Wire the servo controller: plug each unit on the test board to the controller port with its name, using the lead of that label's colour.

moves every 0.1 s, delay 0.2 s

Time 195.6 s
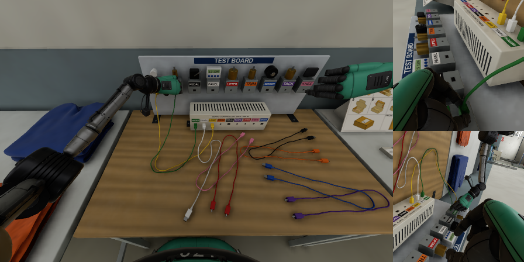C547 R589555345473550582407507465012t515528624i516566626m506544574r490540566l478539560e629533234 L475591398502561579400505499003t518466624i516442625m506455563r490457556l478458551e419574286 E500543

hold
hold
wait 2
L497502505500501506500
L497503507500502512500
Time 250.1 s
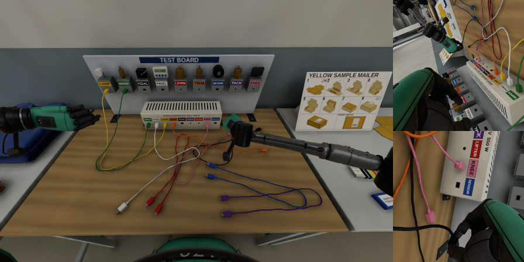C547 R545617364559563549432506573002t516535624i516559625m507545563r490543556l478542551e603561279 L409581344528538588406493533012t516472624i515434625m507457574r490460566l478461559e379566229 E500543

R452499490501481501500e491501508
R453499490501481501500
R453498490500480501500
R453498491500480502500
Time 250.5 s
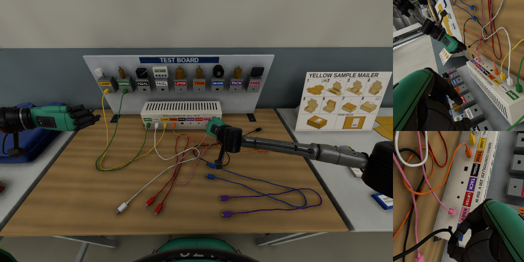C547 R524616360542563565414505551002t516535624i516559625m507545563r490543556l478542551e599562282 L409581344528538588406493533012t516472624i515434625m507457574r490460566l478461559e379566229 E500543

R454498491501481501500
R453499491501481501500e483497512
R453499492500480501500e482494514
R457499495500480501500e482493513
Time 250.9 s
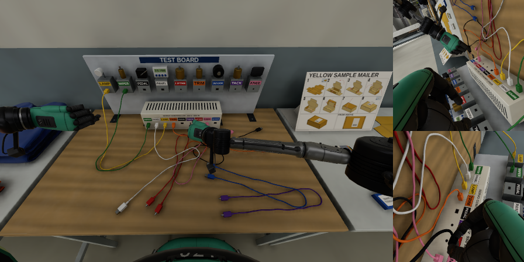C547 R502615356521563575403504524002t516535624i516559625m507545563r490543556l478542551e593563286 L409581344528538588406493533012t516472624i515434625m507457574r490460566l478461559e379566229 E500543

R463503501501482501500e482493512
R474508515501488501500
R484515528500495501500
R494518534
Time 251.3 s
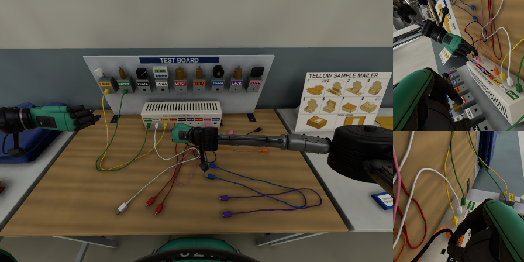C547 R484616356500562578400503497002t516535624i516559625m507545563r490543556l478542551e585560292 L409582344528537588406493533012t516472624i515434625m507457574r490460566l478461559e379566229 E500543

R499518534
R501516527
R502513519
R502508510
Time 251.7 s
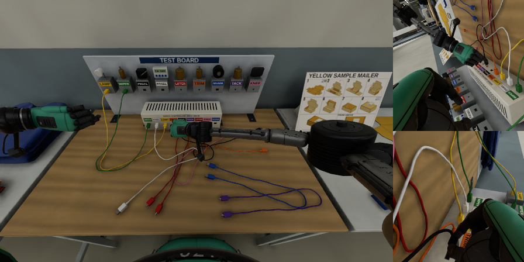C547 R481623368498562578400503495002t516535624i516559625m507545563r490543556l478542551e575560296 L409582344528538588406493533012t516472624i515434625m507457574r490460566l478461559e379566229 E500543

R501503503
R500500500
hold
R500500500
R500501502501499500500
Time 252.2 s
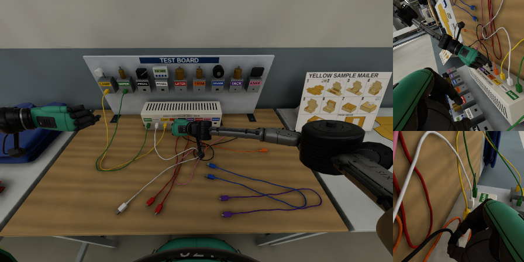C547 R481627373498562578400502495002t516535624i516559625m507545563r490543556l478542551e571561297 L409582344528538588406493533012t516472624i515434625m507457574r490460566l478461559e379566229 E500543

R500501504502498500500
R501501506
R501500506
R500500506
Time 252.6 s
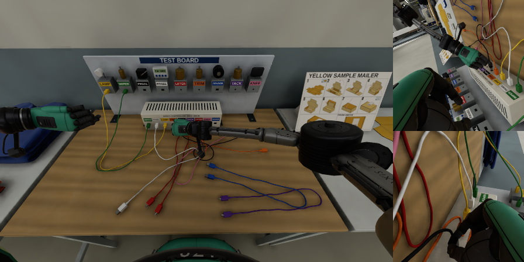C547 R481627374496561579400502494002t516535624i516559625m507545563r490543556l478542551e570561297 L409582344528537588406493533012t516472624i515434625m507457574r490460566l478461559e379566229 E500543

R501500505500500499500t502532485
R501498503
R501497503
R501500503500500499500
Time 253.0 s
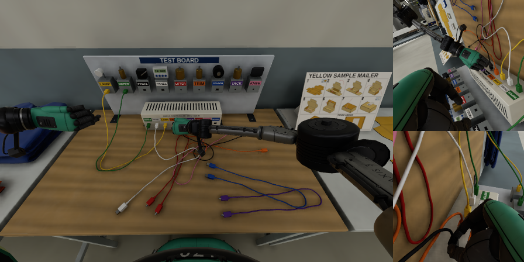C547 R481628377496561579400503493002t516535624i516559625m507545563r490543556l478542551e569560298 L409582344528537588406493533012t516472624i515434625m507457574r490460566l478461559e379566229 E500543

R501503504
R501500504
R501497504
hold
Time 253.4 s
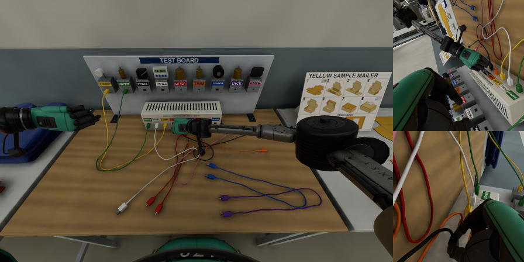C547 R481628377497561579400504493002t516535624i516559625m507545563r490543556l478542551e568559298 L409581344528537588406493533012t516472624i515434625m507457574r490460566l478461559e379566229 E500543

R501500502
R501501502
R501501502
hold
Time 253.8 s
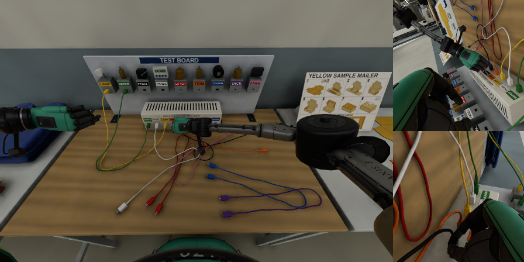C547 R481627378497561579400504493002t516535624i516559625m507545563r490543556l478542551e568559298 L409581344528537588406493533012t516472624i515434625m507457574r490460566l478461559e379566229 E500543

hold
R501502505500499499500
R502502507
R502498509501499498500
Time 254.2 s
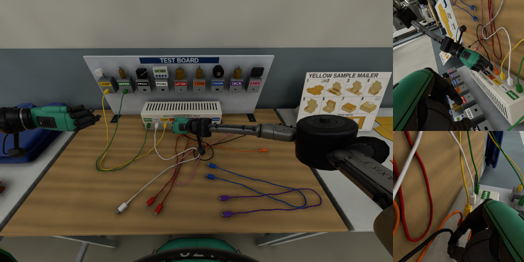C547 R481628378497561579400504493002t516535624i516559625m507545563r490543556l478542551e568559298 L409581344528537588406493533012t516472624i515434625m507457574r490460566l478461559e379566229 E500543

R503496510501499497500
R503499510
R504504510500500498500
R503501508
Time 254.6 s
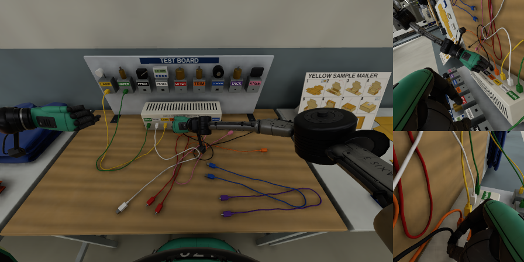C547 R481627379496561579401507490002t517535624i516559625m507545563r490543556l478542551e566556300 L409581344528537588406493533012t516472624i515434625m507457574r490460566l478461559e379566230 E500543

R503496506
R503499506
R503501506
hold
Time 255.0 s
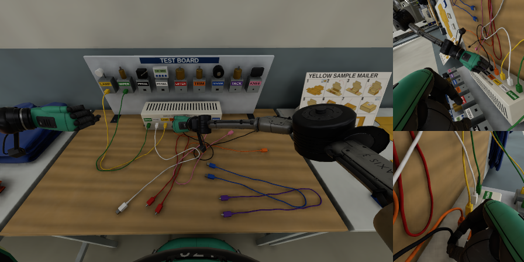C547 R481627380497562579401508490002t517535624i516559625m507545563r490543556l478542551e565554301 L409581344528537588406493533012t516472624i515434625m507457574r490460566l478461559e379566230 E500543

hold
hold
R502500503t500525490i505474488
R501500501500500500500t500509497i502491497
R500500501t500499500i500501500
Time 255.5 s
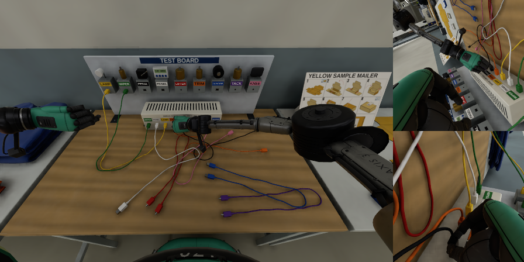C547 R481627380497561579401508490002t517535624i516559625m507545563r490543556l478542551e565554301 L409581344528537588406493533012t516472624i515434625m507457574r490460566l478461559e379566230 E500543

Rt500499500
Rt500499500i499501500
R501499500t500498500i500502500
R501492493t500496500i500503500
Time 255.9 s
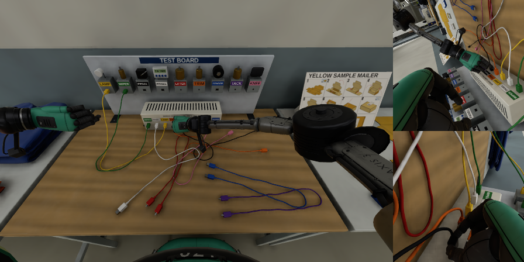C547 R481627379497561579401508490006t517533624i516561625m507545563r490543556l478542551e565554300 L409581344528537588406493533012t516472624i515434625m507457574r490460566l478461559e379566229 E500543

R500486486i500503500
R500483480m500500502r500499502l500499501
R500483475500501500500t499499500m500499505l501498503
R499485466501503500500t498499500m500499504r500498506l501497504
